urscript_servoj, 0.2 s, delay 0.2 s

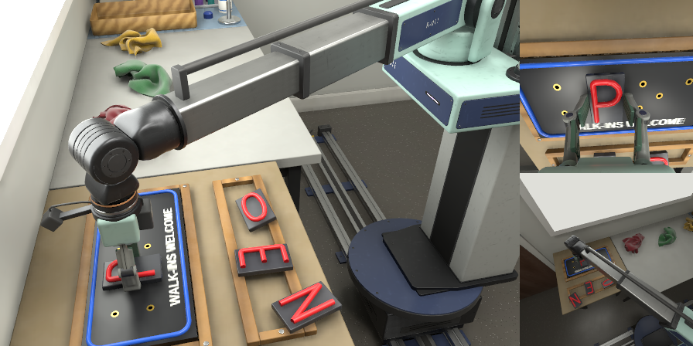R joints -29 88 204 214 -2 -89 -150, 816 423 836, 1 -4 -100, 0 -100 4, 55. Torso joints 604. Camera 718 991 1398, -16 -80 -58, -98 21 -1
servoj([-0.5145, 1.5363, 0.204, 0.214, -0.0402, -1.5458, -2.6250])
rq_move(109)
set_torso([0.604])

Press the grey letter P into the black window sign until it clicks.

servoj([-0.5145, 1.5384, 0.204, 0.214, -0.0402, -1.5478, -2.6251])
rq_move(69)
